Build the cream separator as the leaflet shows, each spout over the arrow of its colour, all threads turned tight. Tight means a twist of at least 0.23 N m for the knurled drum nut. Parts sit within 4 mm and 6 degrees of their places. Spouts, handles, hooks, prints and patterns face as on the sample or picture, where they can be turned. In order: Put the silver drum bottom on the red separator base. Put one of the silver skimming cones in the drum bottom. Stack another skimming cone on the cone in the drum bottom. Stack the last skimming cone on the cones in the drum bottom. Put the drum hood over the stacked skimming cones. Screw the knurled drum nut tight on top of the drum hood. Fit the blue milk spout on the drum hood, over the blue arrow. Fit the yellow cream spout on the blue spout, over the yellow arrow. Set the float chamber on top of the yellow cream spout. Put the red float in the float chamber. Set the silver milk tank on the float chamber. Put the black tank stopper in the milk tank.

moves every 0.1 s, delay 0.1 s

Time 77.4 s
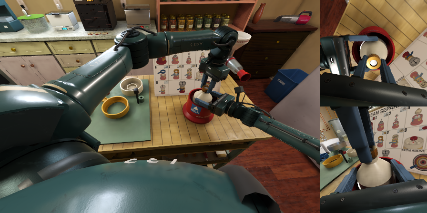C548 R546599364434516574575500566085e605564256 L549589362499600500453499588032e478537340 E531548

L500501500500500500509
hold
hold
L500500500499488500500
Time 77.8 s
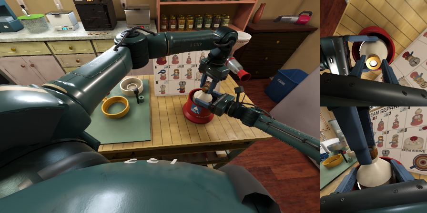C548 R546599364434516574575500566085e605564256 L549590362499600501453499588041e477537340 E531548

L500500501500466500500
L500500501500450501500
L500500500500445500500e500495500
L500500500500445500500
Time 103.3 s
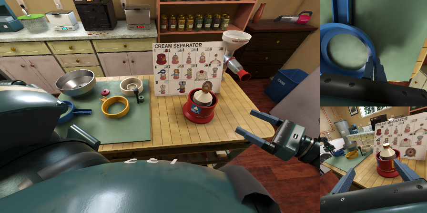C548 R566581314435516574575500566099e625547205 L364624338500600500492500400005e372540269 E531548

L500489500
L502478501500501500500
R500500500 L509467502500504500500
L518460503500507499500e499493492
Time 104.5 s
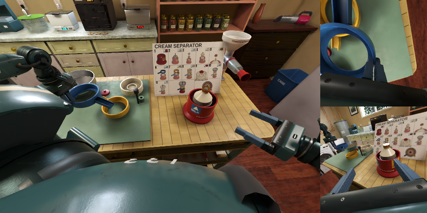C548 R566581314435516574575500566099e625547205 L402598346500600500446500416005e373536275 E531548

L551492510500518499500e507502534
L551491510500518499500e509502536
L551491510500519499500e512502539
L550491510500519499500e515502540
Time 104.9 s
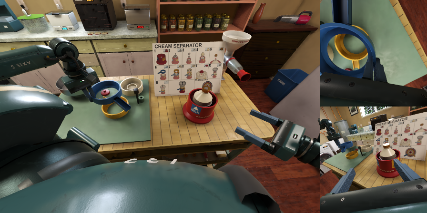C548 R566581314435516574575500566099e625547205 L424594350499600500425500434005e376537290 E531548

L550491510500519499500
L551491510500519500500
L551491510500518500500
L550492510500518499500
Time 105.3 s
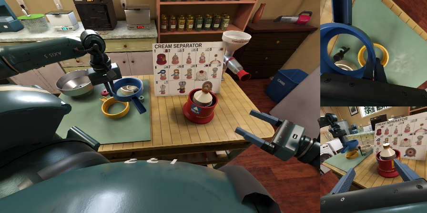C548 R566582314435516574575500566099e625547205 L444591354499600500410499455005e384537309 E531548

L550491510500519499500
L550491510500519499500
L551491510500518499500
L551491511500518500500
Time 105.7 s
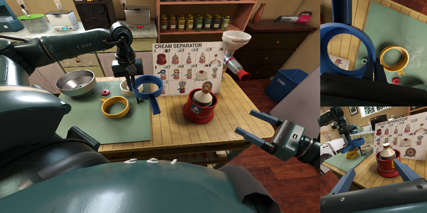C548 R566582314435516574575500566099e625547205 L469586359500600500401500486005e399537326 E531548

L551491511501519500500e544494527
L550491510501519499500
L549491510500518499500
L551492510500519499500
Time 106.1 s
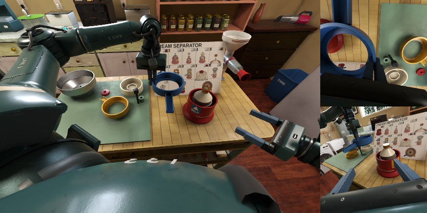C548 R566581314435516574575500566099e625547205 L491582364499600500401499515005e418536338 E531548

L551492510501519499500
L551491510501519499500
L550492511501518499500
L550496511501518499500
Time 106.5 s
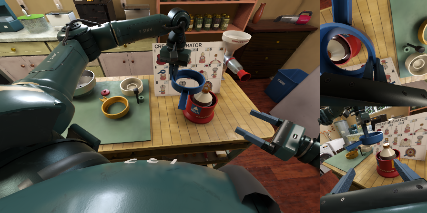C548 R566581314435516574575500566099e625547205 L514579368500600500410500543005e440534345 E531548

L547505510501518500500
L543516509500516500500
L531528507500512499500
L518535505501507499500
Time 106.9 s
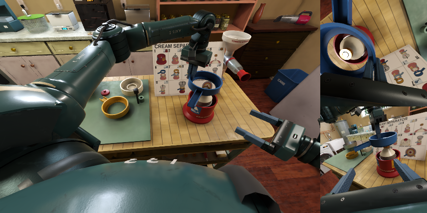C548 R566581314435516574575500566099e625547205 L533582372499600499423500564005e463534344 E531548

L508531503
L502520501
L499510500
L499503500
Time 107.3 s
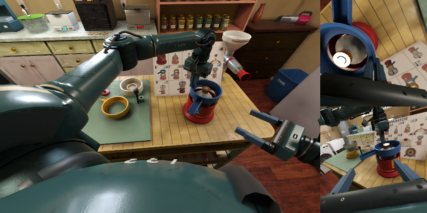C548 R566581314435516574575500566099e625547205 L537594373500600500426499567005e468540343 E531548

hold
hold
L500505500500501500500
L500510499500502499500
L500510499
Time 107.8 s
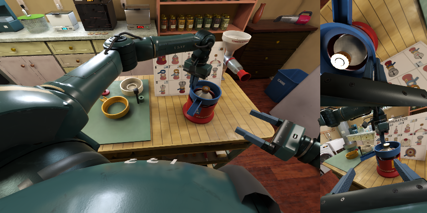C548 R566581314435516574575500566099e625547205 L537596373500600501426499568005e468541343 E531548

L500508500
L500507500
L500506500
L500503500
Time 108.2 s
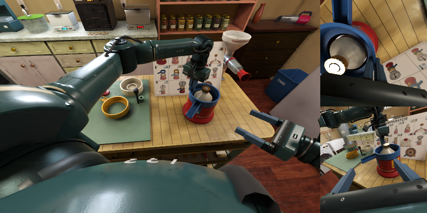C548 R566581314435516574575500566099e625547205 L537600373500600501427500568005e467543343 E531548

hold
hold
L500501500500500500511
L500500500500500500515
hold
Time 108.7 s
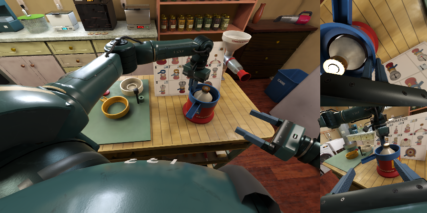C548 R566581314435516574575500566099e625547205 L537600373500600500427500568013e468543343 E531548

hold
hold
L500498500
L500489500
L498479500
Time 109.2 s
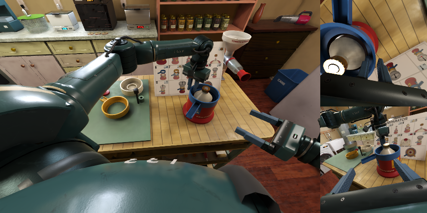C548 R566581314435516574575500566099e625547205 L537600373500600500427500568020e467543343 E531548

L489471500500495500500
L479469501500489500503
L470479502500485500500
L465495502500483501500
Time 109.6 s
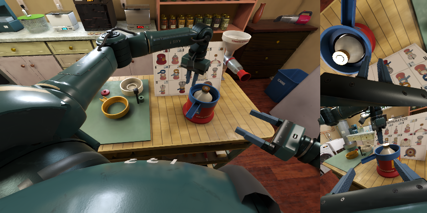C548 R566581314435516574575500566099e625547205 L532588373501600501422500562023e462538344 E531548

L463503502499481501500
L462505501499481500500e464500501
L462505501499482500500e464500499
L462505502500482500500e466501497
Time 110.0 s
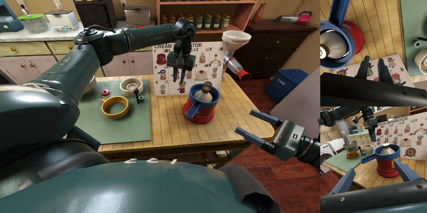C548 R566582314435516574575500566099e625547205 L516588374500600501408500538023e446538345 E531548

L463506502500481501500
L463505502499481501500
L462505501499481500500
L462505501500482500500
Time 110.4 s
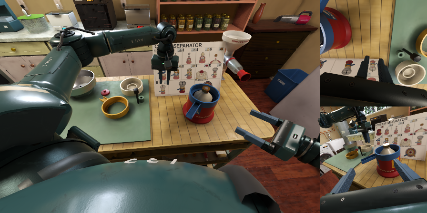C548 R566581314435516574575500566099e625547205 L499590374500600501401499511023e432538343 E531548

L463505502500482500500
L463505502500482500500
L463505502500481500500
L463505502499481500500
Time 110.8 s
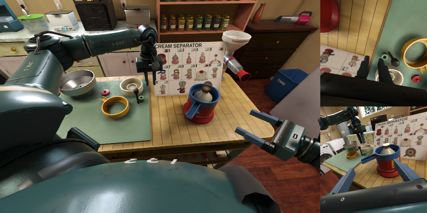C548 R566581314435516574575500566099e625547205 L483592375500600501402500482023e417539338 E531548

L463505502499482501500
L463505502500482501500
L462505502500481500500
L463506502500482500500
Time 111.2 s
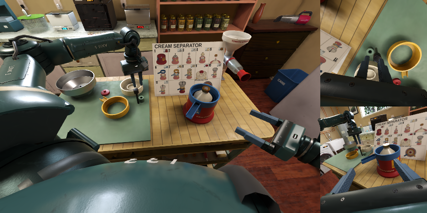C548 R566581314435516574575500566099e625547205 L466594376500600500411500455023e406540332 E531548

L463513501500482500500
L466520501500483500500
L475529501500488500500
L486536501500493500500
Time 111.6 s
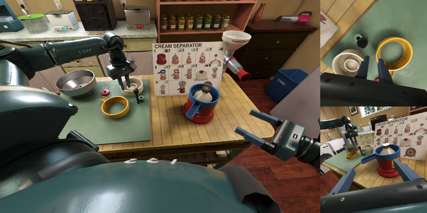C548 R566581314435516574575500566099e625547205 L450600377500600500426500433023e397540324 E531548

L494531500
L498521500500499501500
L500509500
L501503500
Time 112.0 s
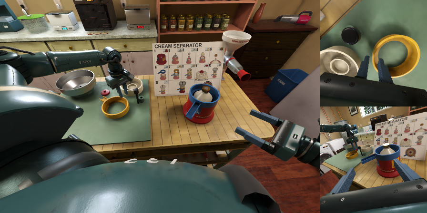C548 R566581314435516574575500566099e625547205 L446613377500600500431500428023e396542323 E531548

hold
hold
L501507499
L502516498
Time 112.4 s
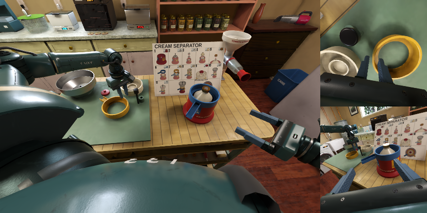C548 R566581314435516574575500566099e625547205 L447614377499600500431500428023e396543324 E531548

L501520498
L500519499e503500503
L500514500
L501509500500500499500
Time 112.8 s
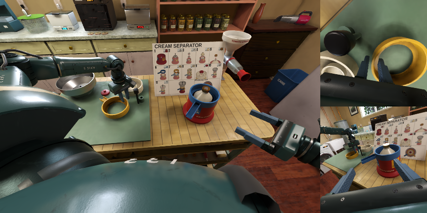C548 R566581314435516574575500566099e625547205 L447621376499600500431499428023e398544325 E531548

L500505499
hold
hold
L500500500500500500477
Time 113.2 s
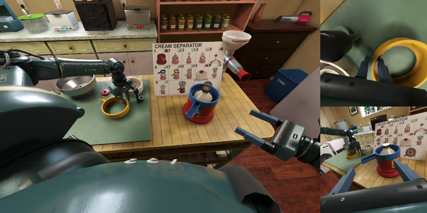C548 R566581314435516574575500566099e625547205 L447624376500600500431500428023e398544325 E531548

hold
hold
hold
hold
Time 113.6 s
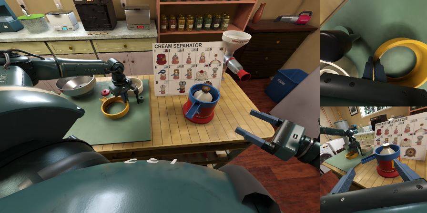C548 R566581314435516574575500566099e625547205 L447624376500600500431500428005e398544325 E531548

hold
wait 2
L500489500
L501477501
L502465500500498500500
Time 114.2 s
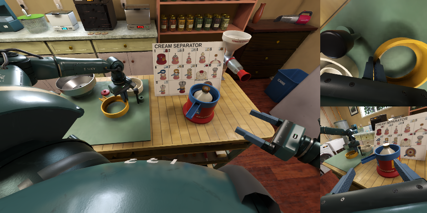C548 R566581314435516574575500566099e625547205 L447621376500600500431500428005e398544325 E531548

L504456499500496500500
L510455497500491500500
L515460496499485501500
L518469495499482501500
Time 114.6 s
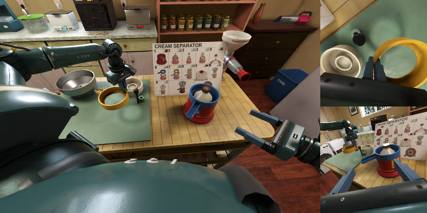C548 R566581314435516574575500566099e625547205 L450602375500600500439501421005e396540323 E531548

L519477495500482500500
L518483494500482500500
L518486494499482500500
L519489495499481500500
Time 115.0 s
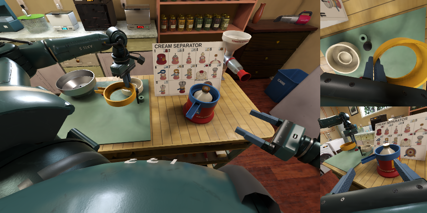C548 R566581314435516574575500566099e625547205 L458593373500600500463500407005e399539326 E531548

L518491495500481500500
L518493494500482500500
L518494494499482500500
L519495494499481500500
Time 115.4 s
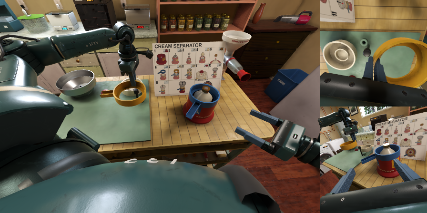C548 R566581314435516574575500566099e625547205 L466589370500600500491500400005e403538329 E531548

L518495494500481501500e511496509
L518495494500482501500e511496508
L518495495500482500500e511498507
L518495495499481500500e512498506
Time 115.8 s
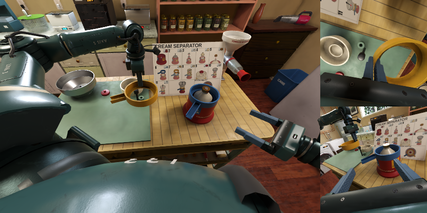C548 R566582314435516574575500566099e625547205 L474587368500600500519500402005e408538333 E531548

L519495494499481500500
L518495494500481500500
L518495494500482500500
L519495494500482500500
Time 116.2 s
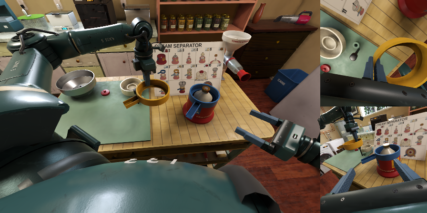C548 R566581314435516574575500566099e625547205 L482585365500600500547500412005e413537336 E531548

L518495495500481500500
L518495495499481500500
L518495494499481500500
L519495494500481500500
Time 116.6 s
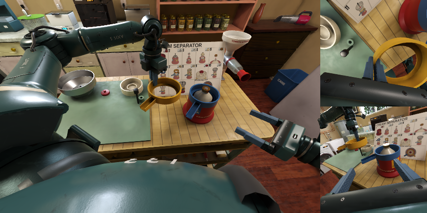C548 R566581314435516574575500566099e625547205 L490583363500600499570500428005e419536339 E531548

L518495494500482500500
L518495494500482500500
L518496495500481500500
L518496495500481500500
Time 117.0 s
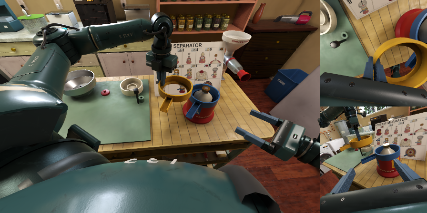C548 R566581314435516574575500566099e625547205 L499581360500600500587500451005e426535341 E531548

L518495494500481500500
L518495494500482500500e517495504
L519495494499482500500e515492503
L519495494499481500500e516495503
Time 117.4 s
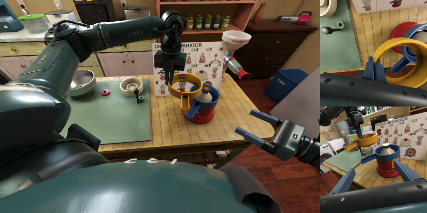C548 R566581314435516574575500566099e625547205 L507579358500600500597500478005e433534343 E531548

L518495495500481500500
L518496495500482500500
L518495494500482500500
L518495494500481500500
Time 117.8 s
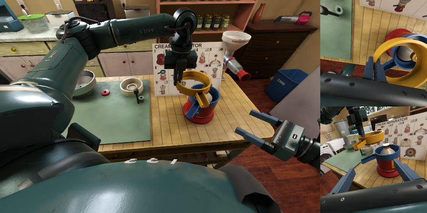C548 R566582314435516574575500566099e625547205 L515577355500600500600500506005e440533344 E531548

L518495495500481500500
L518496495500482500500
L518496494500482500500
L518497494500482500500
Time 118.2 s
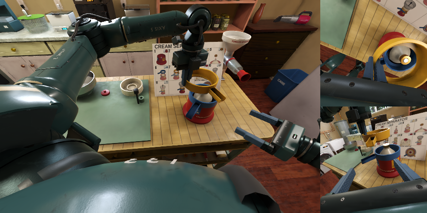C548 R566582314435516574575500566099e625547205 L523575353500600500594500534005e448531345 E531548

L518498494500481499500
L518500494500481499500
L518502495500482500500
L519505495500482500500
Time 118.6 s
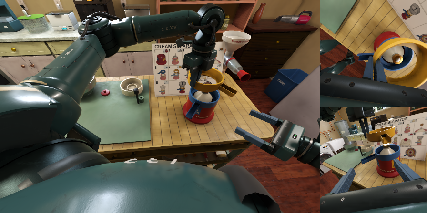C548 R566582314435516574575500566099e625547205 L531575350500600500580500560005e455530345 E531548

L518509494500482500500
L516517495500483500500
L514523496500486500500
L509523497500491500500
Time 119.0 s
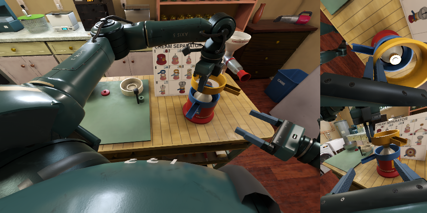C548 R566582314435516574575500566099e625547205 L538580348500600500562500579005e463532344 E531548

L503518499
L500510500
hold
hold
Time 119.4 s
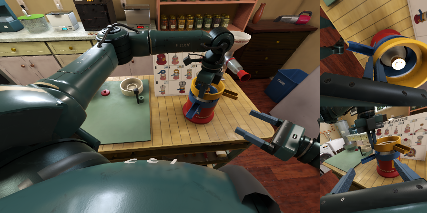C548 R566582314435516574575500566099e625547205 L540587348500600500558500582005e465536344 E531548

hold
L499504500501500500500
L499508501
L500508501501500500500
L500506500
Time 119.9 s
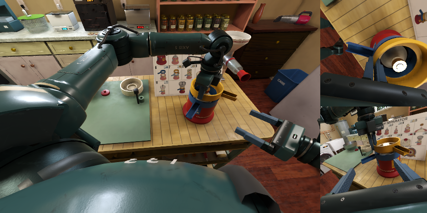C548 R566582314435516574575500566099e625547205 L540589348500600501558500582005e465536344 E531548

L500506499
L500506500
L500504500
hold
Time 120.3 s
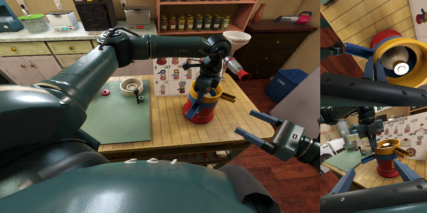C548 R566582314435516574575500566099e625547205 L540592348500600501558499582005e465538344 E531548

hold
L500500500500500500500
L500501500500500500512
L500500500
L500499500500500500516
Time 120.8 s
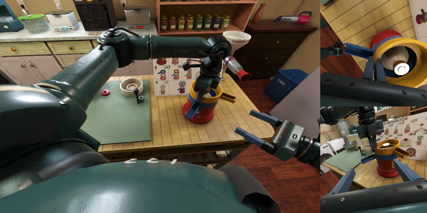C548 R566582314435516574575500566099e625547205 L540592348500600502558499582009e465538344 E531548

hold
L500498500
L500490500
L498480502
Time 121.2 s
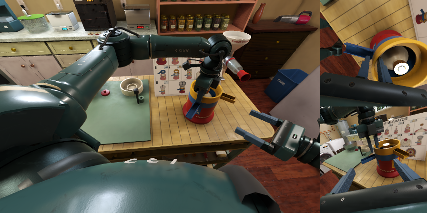C548 R566582314435516574575500566099e625547205 L540591348500600502558499582021e465537344 E531548

L490472507500501501500
L480470514501502502540
L468485522502502503540
L459502527502503503540
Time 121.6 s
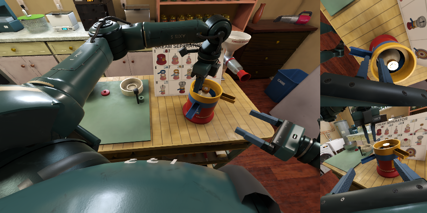C548 R566582314435516574575500566099e625547205 L533579352498600503559499581028e461532344 E531548

L455511530502504503540
L456513530502503503539e466501500
L456513529503503504500
L456512529503504504500
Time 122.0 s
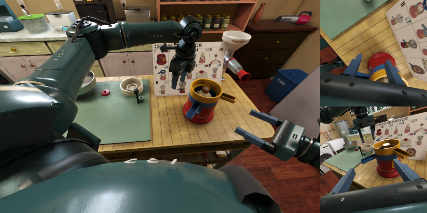C548 R566582314435516574575500566099e625547205 L514584365493600506563500578064e446532345 E531548

L456512529503504503500
L456512530503503503500
L457512529503503503500
L456513530503503503500
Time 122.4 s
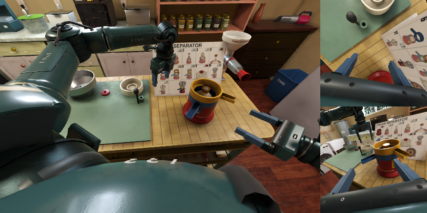C548 R566582314435516574575500566099e625547205 L495589378489599511567499574080e433534343 E531548

L455513530503503503500
L456512529503503504500
L456512530503504504500
L457512530503504503500
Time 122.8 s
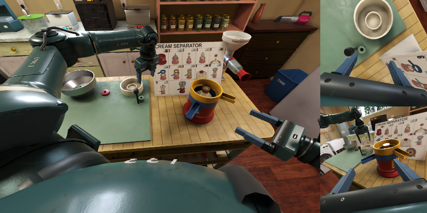C548 R566582314435516574575500566099e625547205 L475595391484598515571500571080e423537340 E531548

L458514528504503502500e485501495
L459517527504503503500
L466520523503503503500
L472524519502502502500
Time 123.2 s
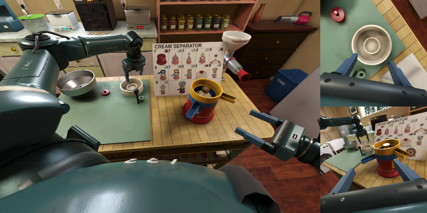C548 R566582314435516574575500566099e625547205 L457602404481596521574500567080e417538338 E531548

L483521512
L493516505
L499509501
hold
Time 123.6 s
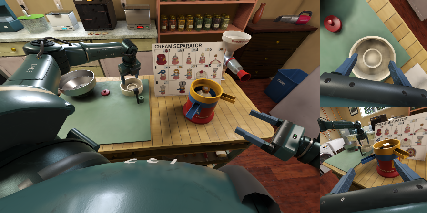C548 R566582314435516574575500566099e625547205 L450610408481596522575500566080e416542338 E531548

hold
hold
L500510499
L501520499
L501525500
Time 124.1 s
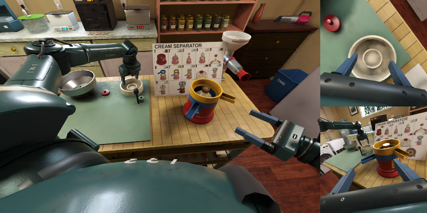C548 R566582314435516574575500566099e625547205 L451612408481596522575500566080e417542338 E531548

L500524501
L499518500
L500511500501501500500
L500505500
